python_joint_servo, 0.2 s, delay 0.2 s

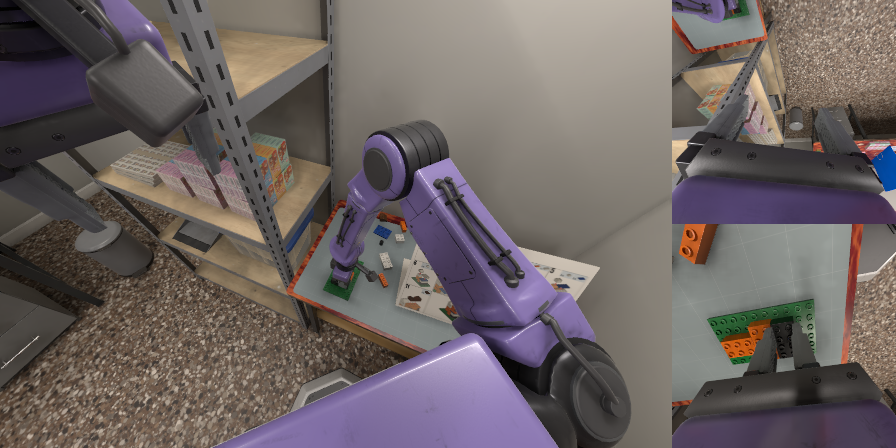R joints 119 -9 8 107 -12 -13 -16, 422 -166 42, 0 0 -100, -72 69 0, 25. L joints 161 27 78 98 87 135 -135, 327 79 621, 26 14 -96, -45 89 1, 94. Torso joints 826. Base. Camera 121 -25 757, 59 -21 -78, -34 -94 0
right.servo_j([2.069, -0.150, 0.138, 1.872, -0.214, -0.231, -0.287])
right.gripper.move(0.025)
left.servo_j([2.803, 0.464, 1.369, 1.704, 1.523, 2.353, -2.362])
left.gripper.move(0.094)
torso.move(0.826)
base.move(0.000, 0.000, 0.000)

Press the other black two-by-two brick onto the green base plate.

right.servo_j([2.071, -0.151, 0.138, 1.875, -0.214, -0.229, -0.287])
right.gripper.move(0.040)
left.servo_j([2.803, 0.463, 1.368, 1.702, 1.523, 2.353, -2.364])
